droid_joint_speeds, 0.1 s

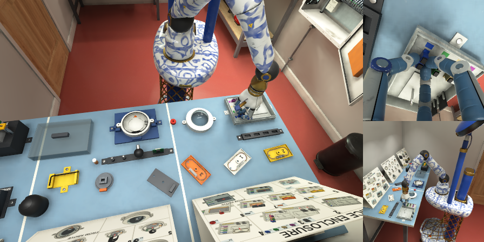R joints -21 39 29 113 -31 36 -122, 365 297 891, 0 0 -100, -98 -20 0, 8, tips 0 -15 146, 6 8 144, -7 8 144. Torso joints 582. Base. Camera 846 -11 1542, -55 4 -84, -1 100 6

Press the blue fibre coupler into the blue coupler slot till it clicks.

[0.00, 0.00, 0.00, 0.00, 0.00, 0.00, 0.00, 0.93, 0.000, -0.021, -0.002, 0.000, 0.000, 0.000, -0.024, 0.014, -0.001, 0.000, 0.000, 0.000, 0.00]
